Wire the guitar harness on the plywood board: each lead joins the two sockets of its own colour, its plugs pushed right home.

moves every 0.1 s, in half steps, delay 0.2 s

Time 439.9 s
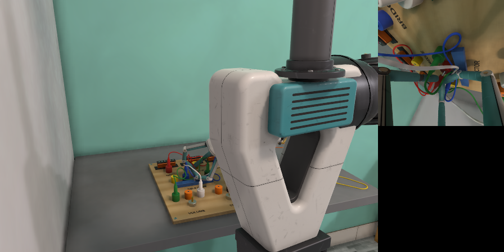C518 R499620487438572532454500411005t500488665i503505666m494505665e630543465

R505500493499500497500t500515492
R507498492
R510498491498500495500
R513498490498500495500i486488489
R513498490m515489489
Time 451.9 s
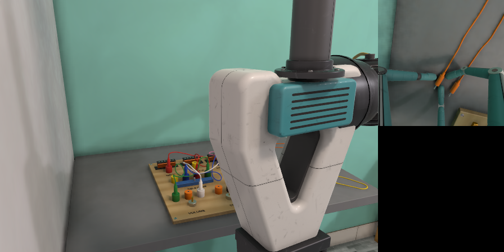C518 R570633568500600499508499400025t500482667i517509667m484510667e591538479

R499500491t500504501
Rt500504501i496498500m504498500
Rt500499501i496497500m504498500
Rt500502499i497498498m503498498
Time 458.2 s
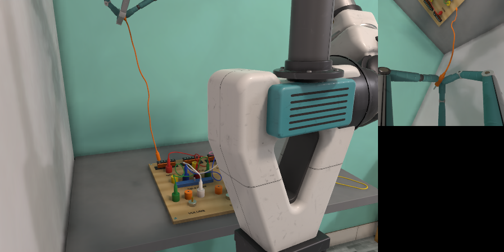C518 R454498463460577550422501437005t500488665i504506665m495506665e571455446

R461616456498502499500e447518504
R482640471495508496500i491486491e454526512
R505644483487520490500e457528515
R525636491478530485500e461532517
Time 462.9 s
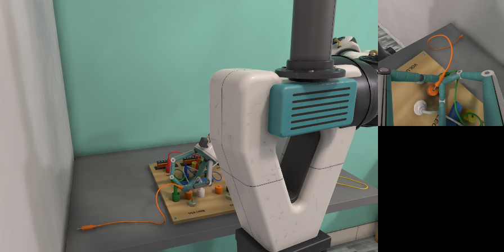C518 R490621449441571462446501584005t500489665i504507665m495506665e611521475

R507498503501500496500e505492498
R509498504503500497500
R511496504504500495500
hold
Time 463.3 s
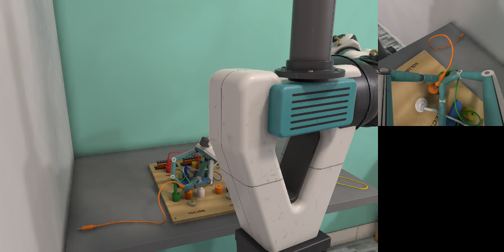C518 R491620449441572462446501584005t500489665i504507665m495506665e611519475

hold
hold
hold
hold
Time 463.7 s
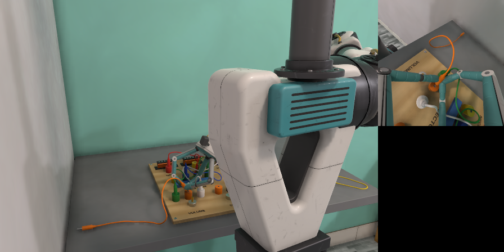C518 R492620450443574464446500584005t500489665i504507666m496507666e611518475

R508500501501500498500
R512500503501500496500
R516500504502500494500
R516500504502500494500e515510495
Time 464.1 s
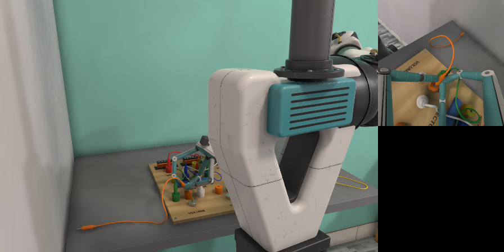C518 R492620450443574464446500584005t500489665i504507666m496507666e612517475

hold
hold
hold
hold
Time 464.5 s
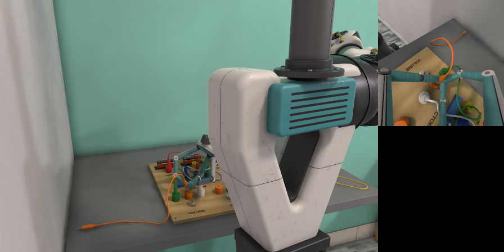C518 R494620451445576464446500584005t500490664i505507666m497507667e613517474

hold
hold
hold
hold
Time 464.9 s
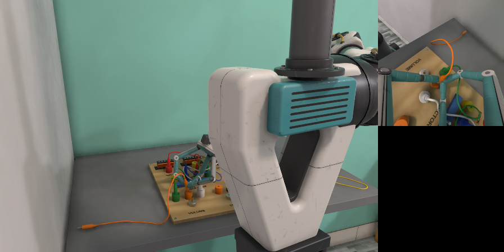C518 R494620451445576464446500584005t500490664i505507666m497508667e613518474

R506502500501500498500
R508504501
R508504501501500496500
R507506499
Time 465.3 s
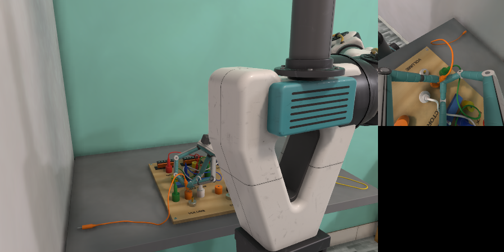C518 R494620451445576465446500584005t500490664i505507666m497508667e613518474

R505508498
R504510495
R502510494t500514493m512487489
R500510494e504522500
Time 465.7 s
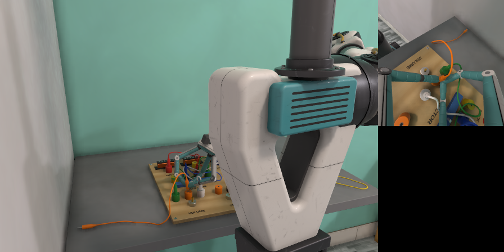C518 R495620452446577465446500584005t500490664i505507666m497507666e613517474

R499510493e509528499
R499506493e512530498
hold
hold
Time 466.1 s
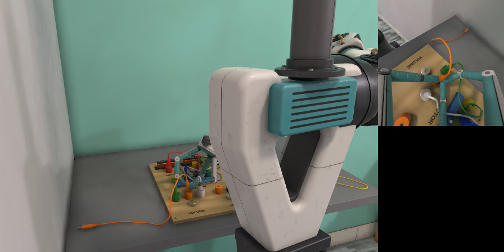C518 R495621452446577465446500584005t500490664i505507666m497507666e614519474

hold
R497498497500500500500
hold
hold
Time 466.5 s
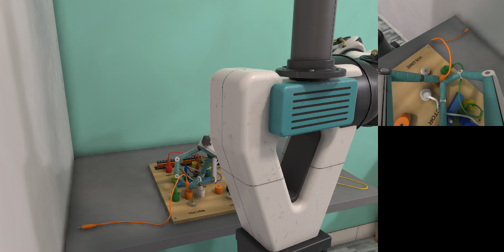C518 R495621452446577465446500584005t500490664i505507666m497507666e614521474

hold
R499498497
hold
hold
hold
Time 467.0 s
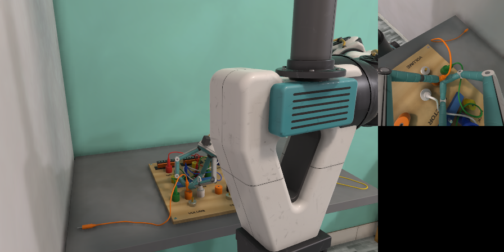C518 R495621452446577465446500584005t500490664i505507666m497507667e614521474

hold
R499502493503500497500t500513494i488489490m510489490
R497506492504502495500t500505498i496493495m502494495
R497506490506502491500t500498502i505498500m494499500
R499504491508502486500t500495503i507500501m491500501e488498504
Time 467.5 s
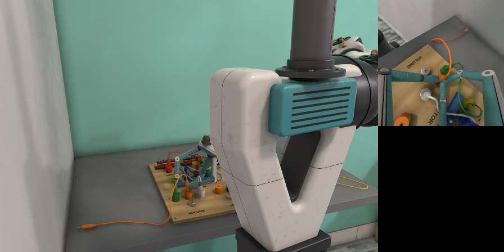C518 R495621452446577465446500584005t500490664i505507666m497507667e614521474

R499500491514504476500t500495504i507500502m490500502e475494507
R497494492520508467500i506500502m492501502
R500488494525512460500t500499501i502500501
R500484496525514458500t500501500
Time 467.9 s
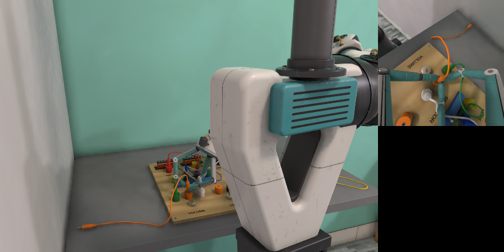C518 R496622452450581469447500585012t500486667i510507667m490507667e611519475

R500484496525514458500i499500500m501500500
R499484497523516460500m502500500
R499482497521516459500m503500500e399442500
R499482497518518460500i500501500e396446495
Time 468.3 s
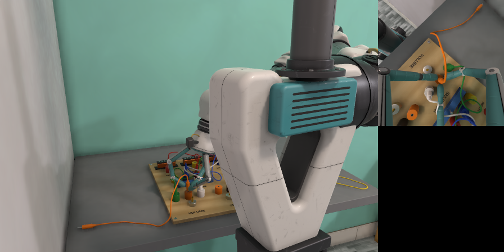C518 R497621452469593482452501588018t500485668i513507668m484508668e599512478

R499484497516516465500m502499499e409452491
R500488496513512473500
R501492496
hold
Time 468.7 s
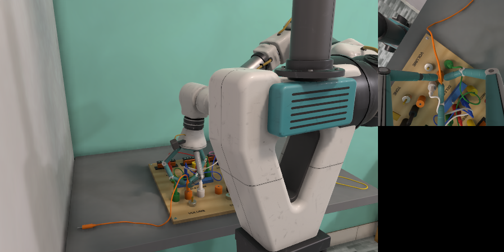C518 R498619453493600497462500593016t500486668i512507668m487508668e581503477

R501496498501502498500m500499500
hold
hold
Rm500499500
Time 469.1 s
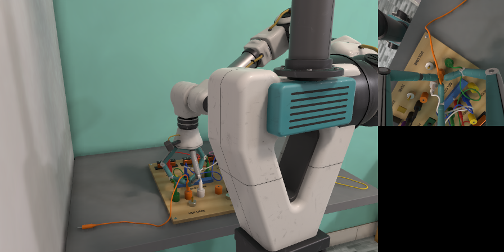C518 R499618453500600500465500594016t500486668i512507668m488508667e576501476

hold
hold
R500500500
R499502502m500499500
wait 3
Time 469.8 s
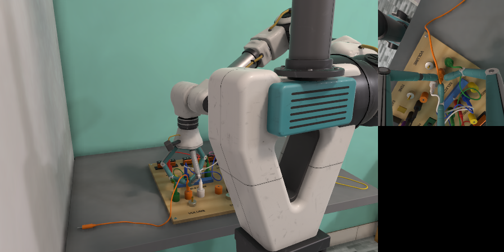C518 R499618453500600500465500594016t500486668i512507668m488507667e576501477

R500492496t500503500i498499500m502498500
R500488496t500506500i496497500m504498500
R501488496i496497500m504498500
R501494496t500506500i496497500m505498500
R501500498t500501500i499500500m504497500
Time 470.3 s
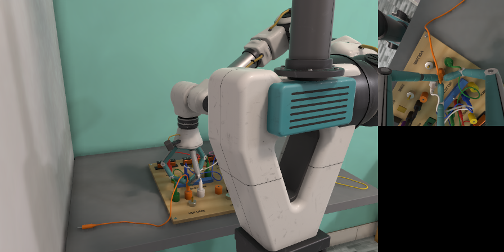C518 R499618453500600500465500594013t500487668i511507668m489506668e576501476

R499502497t500500499i500500499m504497500
Rt500506496i493496496m506496496
Rt500516490i482489488m516491488
Rt500521485i475486481m522487481
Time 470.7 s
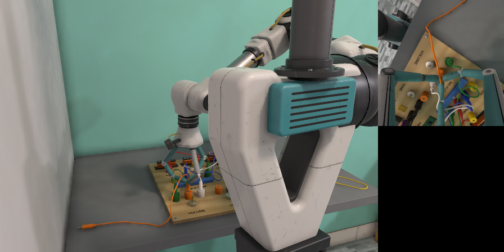C518 R499617453500600500465500594006t500491668i509506668m493504668e577500476

Rt500519487i476486483m521487483
hold
Rm521487484
R501502496t500520485i474484481m523486481
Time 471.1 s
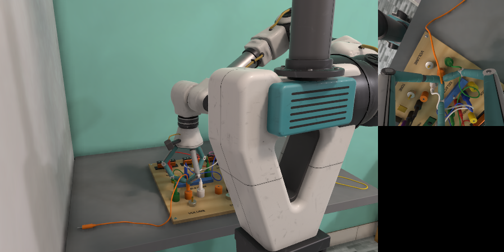C518 R499618453500600500465500594004t500494666i510506668m494505668e577501476

R504506495
R505510493t500521484i473483479m525485479
R505514493t500523482i470482477m527483477
R505518493t500524482i469481476m528483476
R504520495t500524482
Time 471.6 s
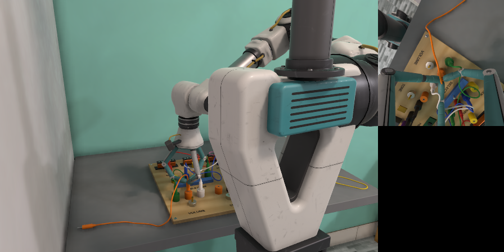C518 R500618453499600500465500594004t500494666i510506667m494505667e577501477

R504524495
R504526495499500497500
hold
R502518494
